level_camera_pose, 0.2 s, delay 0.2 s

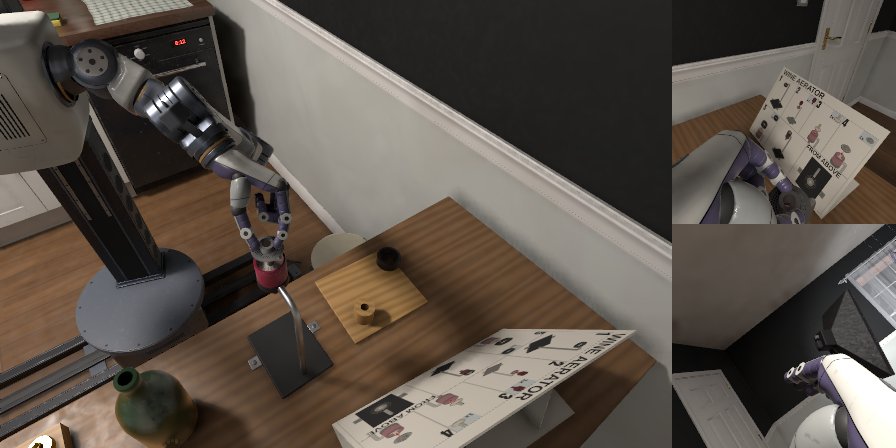R -499 169 363, 100 -5 -6, -7 -43 -90, 96, tips 15 -12 123, 21 106 124, 4 106 125, -13 107 122, -28 104 102. L -95 438 361, 9 74 -67, -99 0 -13, 8, tips 16 -30 124, 15 -63 125, 7 -43 67, -10 -42 60, -22 -40 55. Camera 780, 1 74 67, 100 -2 0
R375542341600495494493457410096t500500500i500500500m500500500r500500500l500500500 L476609340509574433401500487008t500500500i500500500m500500500r500500500l500500500

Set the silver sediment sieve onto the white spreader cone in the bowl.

R375542341600495494492457410096 L476612340509574434401501487000t500494498i501506498m500499499r500500498l501499498
